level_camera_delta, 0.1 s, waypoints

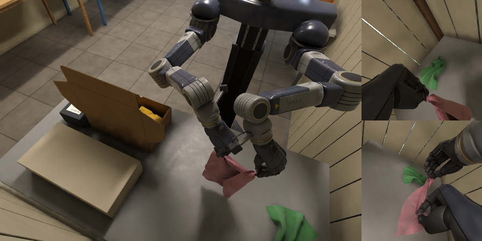R 158 601 316, 0 100 -1, 77 0 -64, 0, tips 10 44 122, 17 53 124, 6 45 62, -10 43 56, -22 42 51. L 266 588 233, 1 100 0, -74 0 67, 0, tips 12 -46 123, 21 -50 126, 2 -49 127, -13 -47 122, -28 -49 109. Base. Camera 1642, 3 81 59, 100 -4 0

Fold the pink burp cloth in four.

R502500502500503500500t509528485i506470482m500500500r500500500l500500500 L498501499500489500500t508467481i497521490m504513492r500500500l500499500 B500500500
